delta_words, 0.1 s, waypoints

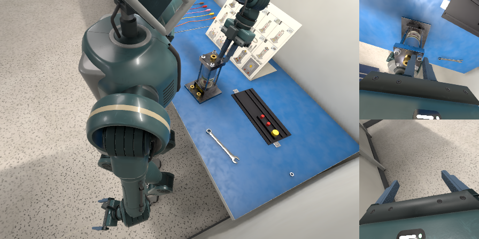R -314 1090 123, -82 57 0, 1 0 100, 110. L 212 469 605, -26 95 -19, 55 -1 -83, 19. Base. Camera 1568, 7 84 55, 100 -9 0

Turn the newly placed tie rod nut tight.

R right 0 tipaway 0 L down 2 away 2 tipaway 8 tipright 12 B500500500
